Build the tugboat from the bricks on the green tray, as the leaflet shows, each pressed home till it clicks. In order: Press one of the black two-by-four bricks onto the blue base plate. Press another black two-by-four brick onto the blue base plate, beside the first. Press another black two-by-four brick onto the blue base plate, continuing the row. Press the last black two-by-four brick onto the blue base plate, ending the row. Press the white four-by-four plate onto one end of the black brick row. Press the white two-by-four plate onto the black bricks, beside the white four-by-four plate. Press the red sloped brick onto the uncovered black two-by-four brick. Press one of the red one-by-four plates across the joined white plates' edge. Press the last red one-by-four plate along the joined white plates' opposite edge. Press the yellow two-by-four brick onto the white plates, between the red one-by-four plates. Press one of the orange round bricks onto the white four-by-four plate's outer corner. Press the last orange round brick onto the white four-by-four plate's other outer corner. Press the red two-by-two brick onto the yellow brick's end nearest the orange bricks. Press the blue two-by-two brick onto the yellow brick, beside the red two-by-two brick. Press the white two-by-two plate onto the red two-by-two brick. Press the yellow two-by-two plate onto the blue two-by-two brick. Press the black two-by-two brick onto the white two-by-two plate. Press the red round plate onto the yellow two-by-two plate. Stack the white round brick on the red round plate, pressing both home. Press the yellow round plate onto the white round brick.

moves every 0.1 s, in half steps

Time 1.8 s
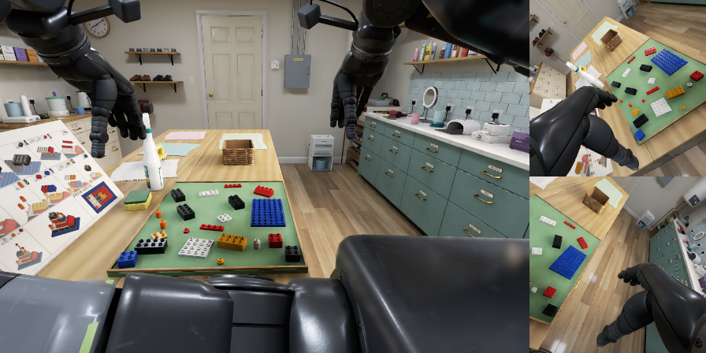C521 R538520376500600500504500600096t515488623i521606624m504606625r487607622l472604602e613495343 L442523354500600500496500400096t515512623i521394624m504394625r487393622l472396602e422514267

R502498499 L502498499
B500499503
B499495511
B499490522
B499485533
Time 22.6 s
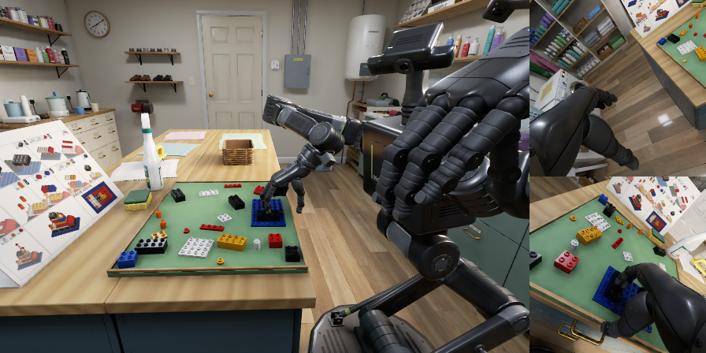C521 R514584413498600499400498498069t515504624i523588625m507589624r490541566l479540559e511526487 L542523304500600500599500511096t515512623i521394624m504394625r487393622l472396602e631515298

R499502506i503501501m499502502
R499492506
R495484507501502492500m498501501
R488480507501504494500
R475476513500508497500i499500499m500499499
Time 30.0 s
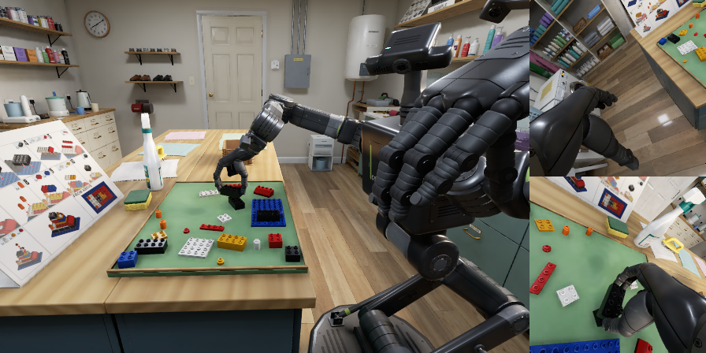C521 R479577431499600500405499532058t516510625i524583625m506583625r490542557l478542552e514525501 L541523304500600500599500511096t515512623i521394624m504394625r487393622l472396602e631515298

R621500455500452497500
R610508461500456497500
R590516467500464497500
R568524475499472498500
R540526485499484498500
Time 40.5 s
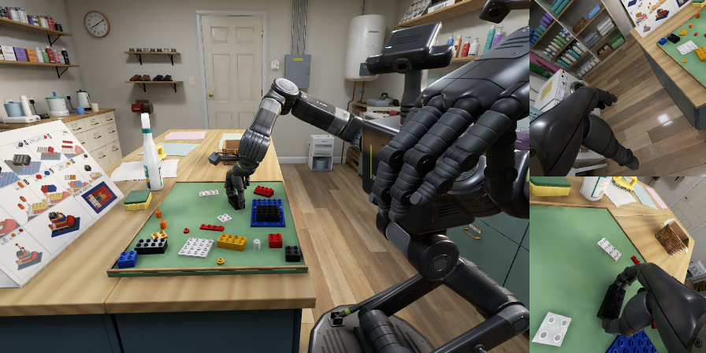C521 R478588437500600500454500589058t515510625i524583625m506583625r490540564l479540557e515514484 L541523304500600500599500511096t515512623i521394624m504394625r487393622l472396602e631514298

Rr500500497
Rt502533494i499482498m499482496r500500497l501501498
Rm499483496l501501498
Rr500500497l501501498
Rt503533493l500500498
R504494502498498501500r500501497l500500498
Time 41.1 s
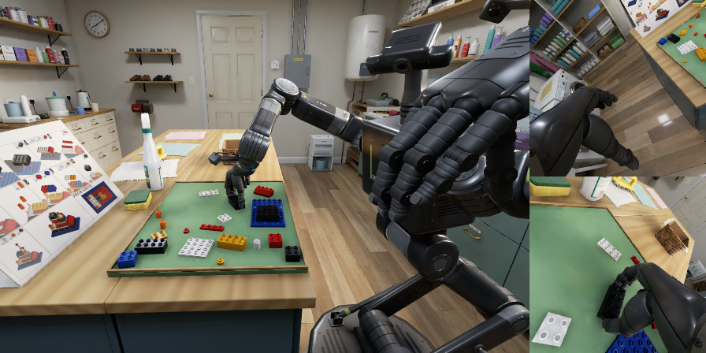C521 R478588437500600500454500589058t515510625i524582625m506582625r490540560l479541554e515514484 L541523304500600500599500511096t515512623i521394624m504394625r487393622l472396602e631514298

R507484499498494501500
R513474497500486500500r500501498l500501498
R520470496500476500500
R529468494500464500500
R538468492500454500500r500501499
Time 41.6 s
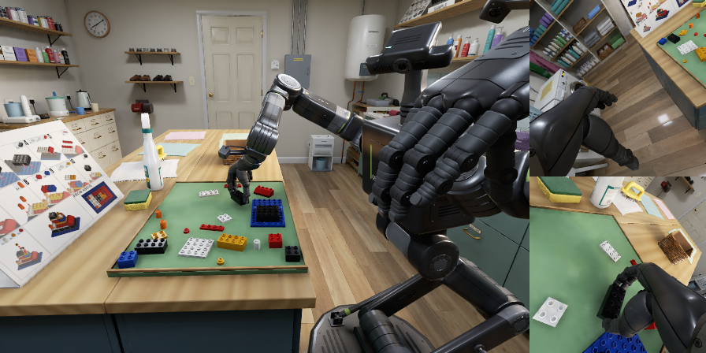C521 R482583436500600500441500581057t515510624i524582625m506582625r490541557l478541551e517510488 L541523304500600500599500511096t515512623i521394624m504394625r487393622l472396602e631514298

R544468487500444500500
R547472487499440498500
R551476486499436498500r499501499e523478541
R551482486500436500500
R550490485500438500500
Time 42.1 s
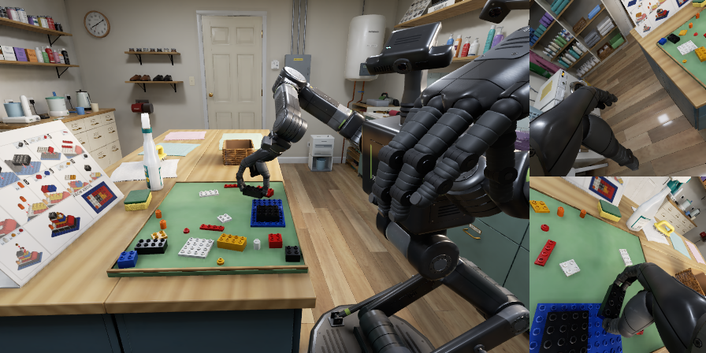C521 R494577432500600500409500541057t515510624i524582625m506582625r490542556l478542551e522504497 L541523304500600500599500511096t515512623i521394624m504394625r487393622l472396602e631515298

R547500487500442500500
R539512491499450498500
R530522493499460498500
R520528496499472498500
R512528498500486500500
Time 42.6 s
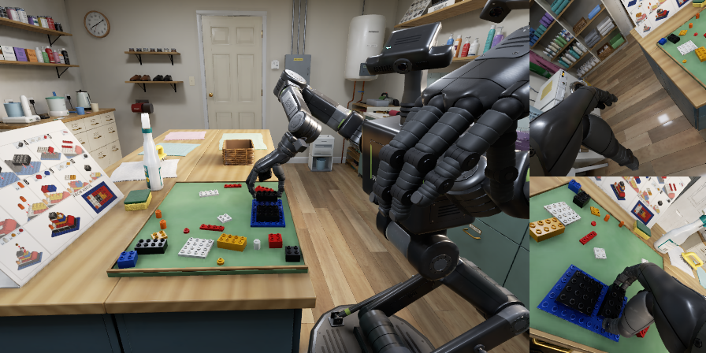C521 R503580430501600500400501502057t515510624i524582625m506582625r489542556l478542551e523507505 L541523305500600500599500511096t515512623i521394624m504394625r487393622l472396602e631515298

R506520501500494500500
R503510500
hold
hold
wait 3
R497498503
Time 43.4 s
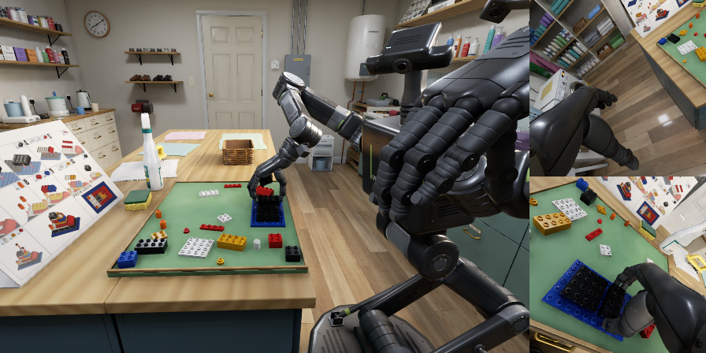C521 R503583430501600500400501500057t515510624i524582625m506582625r489542556l478542551e522508504 L541523304500600500599500511096t515512623i521394624m504394625r487393622l472396602e631515298

hold
R498500501
hold
hold
hold
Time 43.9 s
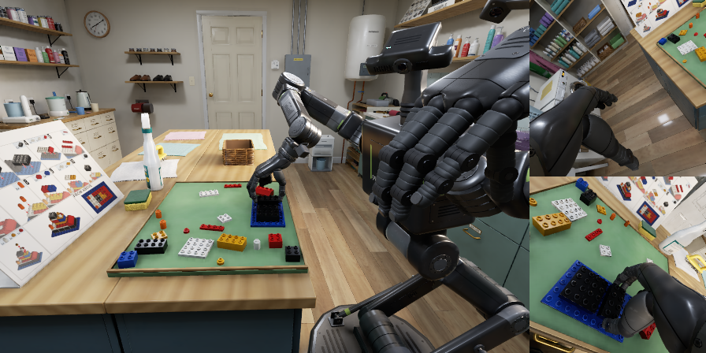C521 R503583429501600500400501500057t515510624i524582625m506582625r489542556l478542551e522508504 L541523304500600500599500511096t515512623i521394624m504394625r487393622l472396602e631515298

R500504500
R499508498
R497512497
R496510498
R502506499e498498494
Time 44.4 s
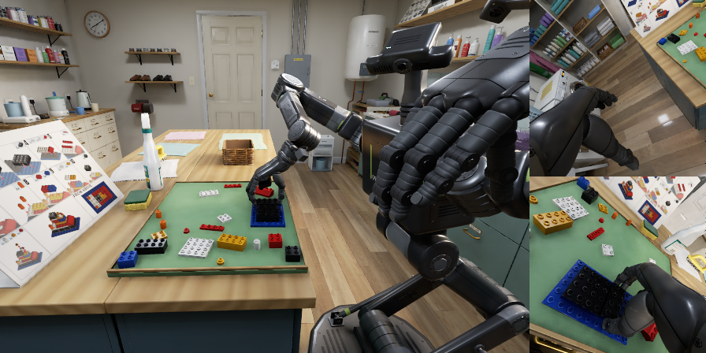C521 R502586429501600500400501500057t515510624i524582625m506582625r489542556l478542551e521509503 L541523304500600500599500511096t515512623i521394624m504394625r487393622l472396602e631515298

R506502501e500494497
R503500500e501496494
R496500501
R499500498i498482497
R504500499
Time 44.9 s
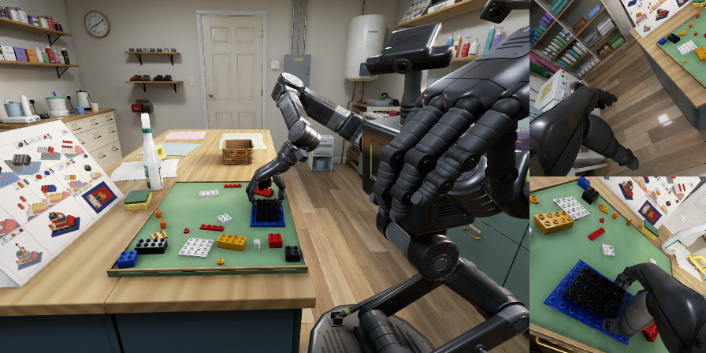C521 R503586428501600500400501500057t515510624i524582625m506582625r489542556l478542551e521509502 L541523304500600500599500511096t515512623i521394624m504394625r487393622l472396602e631515298

R502500499
R496500498
R497500500
R501502504
R502506506
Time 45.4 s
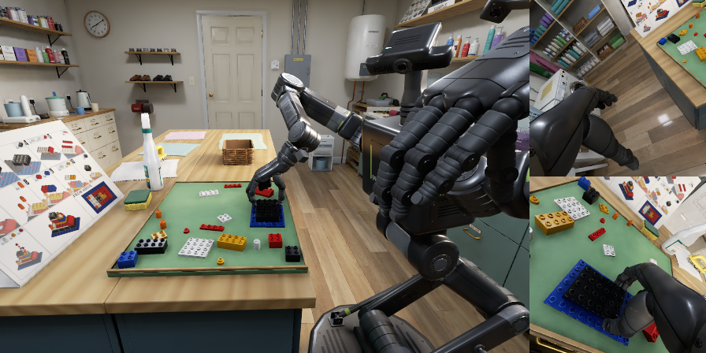C521 R502586428500600500400500500057t515509624i523582625m506582625r489542556l478542551e521509502 L541523304500600500599500511096t515512623i521394624m504394625r487393622l472396602e631515298

R503508503
R503508503
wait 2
R501504504t501517499i499491500m500492499
R501500504t500501500i500500501m500499500
R503494503t500499500i500501500m500501500
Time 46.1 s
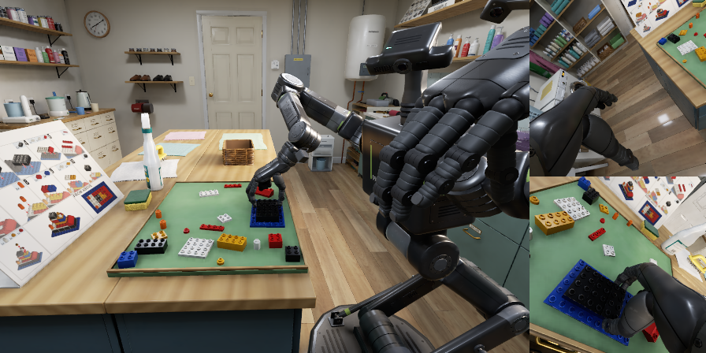C521 R502586428500600500400500500059t515509624i523583626m506583625r489542556l478542551e521509502 L541523304500600500599500511096t515512623i521394624m504394625r487393622l472396602e631515298

R503486503t500499500i500501500m500501500
R503476503t500499500i500502500m500502500
R504470502t500498500i500502500m500503500
R520476502499500498500t500495500i500505500m500506500r500500503l500499502
R539484504499498496500t500497500m500504500r500499504l501498505
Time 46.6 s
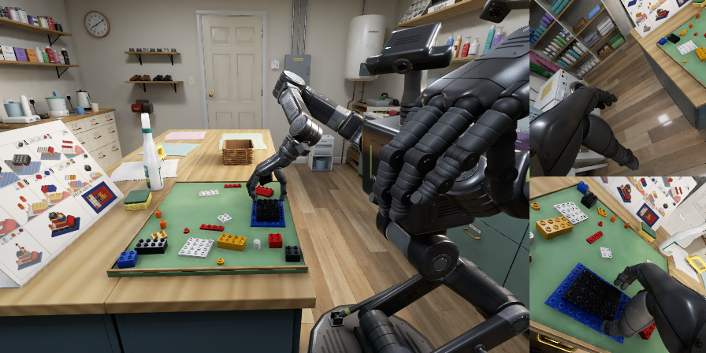C521 R504581428501600500400501500067t515505624i523587626m506587625r490542557l478541552e522507503 L541523304500600500599500511096t515512623i521394624m504394625r487393622l472396602e631515298

R552494504501500494500r501497504l500499504
R552500504t500501500r500499505e504484489
R534508500500500497500l500500502e501490486
R514514501r500500504
R503518503499500498500r500500502
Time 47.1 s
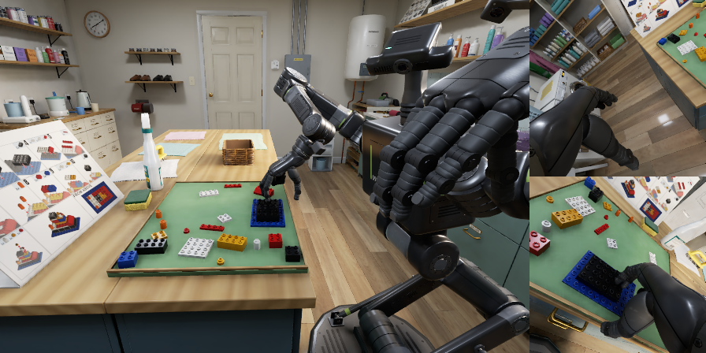C521 R514582428503600500400503500070t515504624i523589626m506589625r490541564l478540557e523505502 L541523304500600500599500511096t515512623i521394624m504394625r487393622l472396602e631515298

R499518506494500499500r500500502l500500502
R499524508490500498500
R499528508488500495500r500500501
R499532511485500494500m501502501l501500501
R500534513486500493500i501501500m501501502
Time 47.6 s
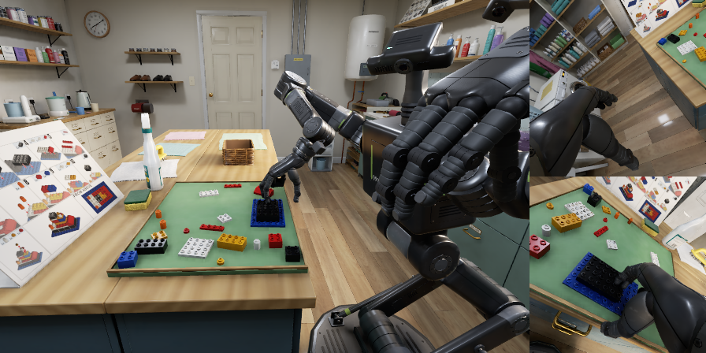C521 R513583429501600491400501499068t515504624i524587625m506588624r490540566l478540559e523508506 L542522305500600500599500511096t515512623i521394624m504394625r487393622l472396602e631515298

R501532504502500493500l501499501
R501532494522500489500i500503500m500503503
R500530487537500488500i499504500m499504504
R500530487537500488500
R500530497513500487500i500505500m500505503
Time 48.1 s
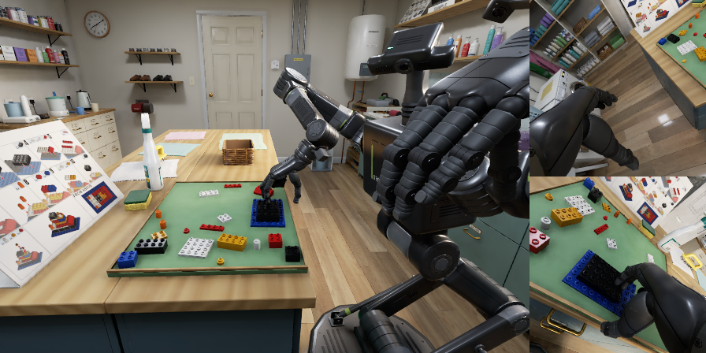C521 R513584428498600506400498500068t515504624i522587625m505587625r490540566l479539560e521505496 L542523304500600500599500511096t515512623i521394624m504394625r487393622l472396602e631515298

R501530507489498486500e496520527
R500530513483498486500i503505501m502505502
Ri503506501m502506502
Ri503506500m502506502
Rm501507502
